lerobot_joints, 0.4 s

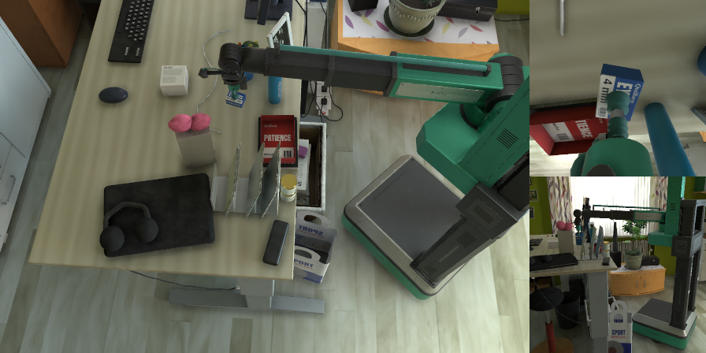R joints -44 93 155 155 0 -93 -10, 621 544 1050, 0 0 -100, 81 -59 0, 0. Torso joints 698. Camera -121 1052 2346, 32 -27 -91, -66 -75 -1
{"j1.pos": -43.7, "j2.pos": 93.3, "j3.pos": 154.8, "j4.pos": 154.8, "j5.pos": -0.1, "j6.pos": -93.3, "j7.pos": -10.0, "grip.pos": 0, "t1.pos": 698.0}

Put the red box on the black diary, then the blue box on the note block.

{"j1.pos": -41.0, "j2.pos": 93.2, "j3.pos": 201.8, "j4.pos": 201.8, "j5.pos": -0.2, "j6.pos": -93.1, "j7.pos": -12.7, "grip.pos": 0, "t1.pos": 698.0}
